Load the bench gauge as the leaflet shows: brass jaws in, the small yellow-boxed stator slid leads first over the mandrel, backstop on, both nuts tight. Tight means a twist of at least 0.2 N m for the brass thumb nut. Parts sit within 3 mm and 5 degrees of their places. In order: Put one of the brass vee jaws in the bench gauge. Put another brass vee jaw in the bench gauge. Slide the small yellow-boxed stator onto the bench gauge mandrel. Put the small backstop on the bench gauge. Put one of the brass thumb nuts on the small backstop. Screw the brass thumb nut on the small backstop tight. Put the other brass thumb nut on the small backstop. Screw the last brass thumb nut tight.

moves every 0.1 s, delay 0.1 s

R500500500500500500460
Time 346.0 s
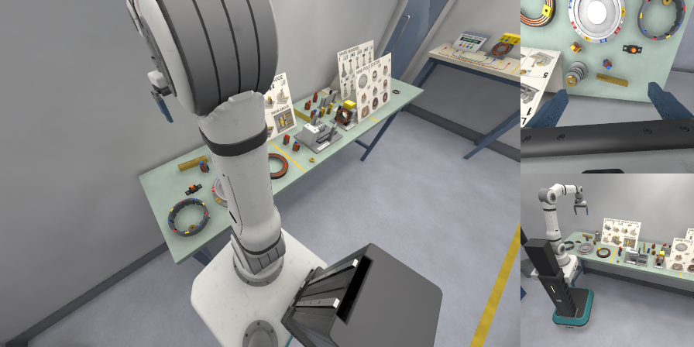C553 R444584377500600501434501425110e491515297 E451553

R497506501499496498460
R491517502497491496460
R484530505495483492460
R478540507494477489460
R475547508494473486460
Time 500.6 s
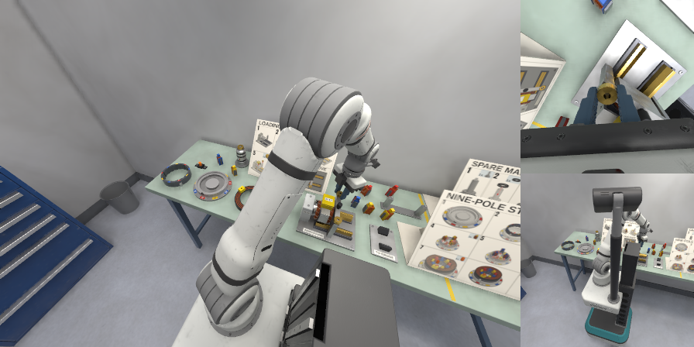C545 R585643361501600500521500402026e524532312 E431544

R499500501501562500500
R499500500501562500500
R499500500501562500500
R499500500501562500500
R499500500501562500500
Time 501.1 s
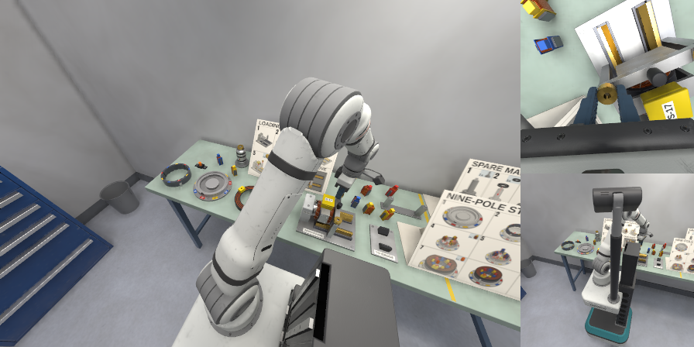C545 R585643361501600500426501433026e524532311 E431544

R499500500501562500500
R499500500501562500500
R499500500501562500500
R499500500501562500500
R499500500501562500500
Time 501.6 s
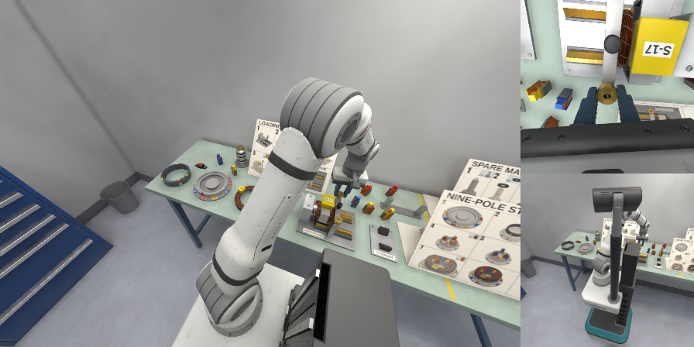C545 R585643361501600500405501532026e524532312 E431544

R499500500501562500500
R499500500501562500500
R499500500501562500500
R499500500501562500500
R499500500501562500500
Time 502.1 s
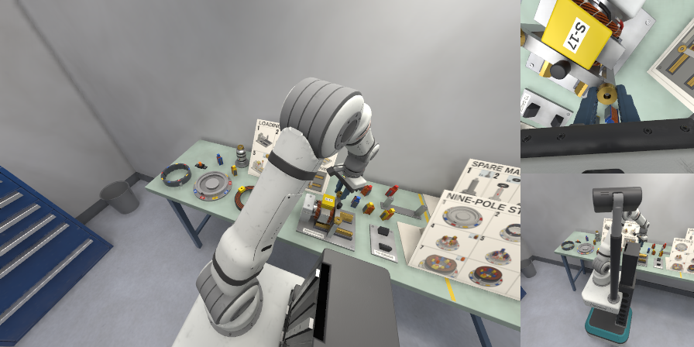C545 R585643361502600500481500598026e524532311 E431544

R499500500501562500500
R499500501501562500500
R499500501501561500500
R499500501502561500500
R499500501502562500500
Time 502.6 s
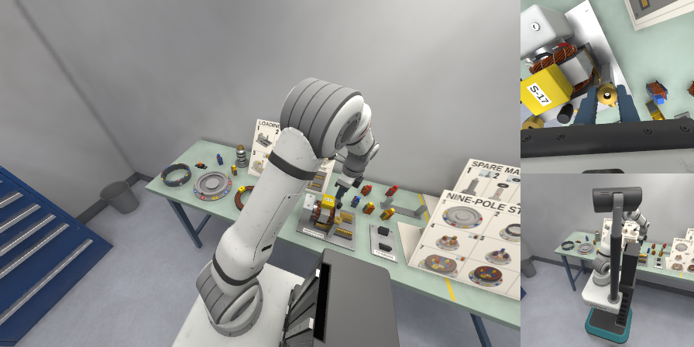C545 R585643361501600499576500565026e524532312 E431544

R499500501501562499500
R499500501501562499500
R499500501501562499500
R499500501501562500500
R499500501501549500500
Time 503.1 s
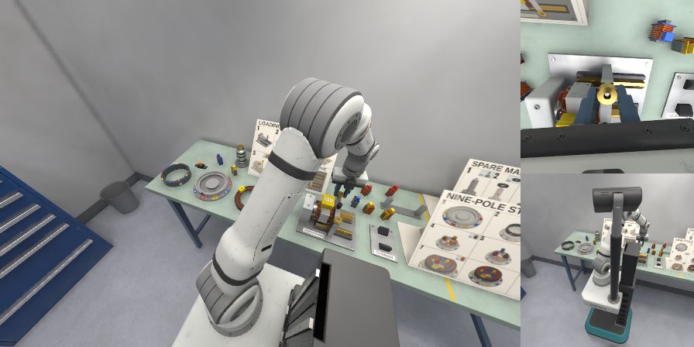C545 R585643361501600500594499466026e524532312 E431544

R499500501501527500500
hold
hold
hold
R499500501500500500511
hold
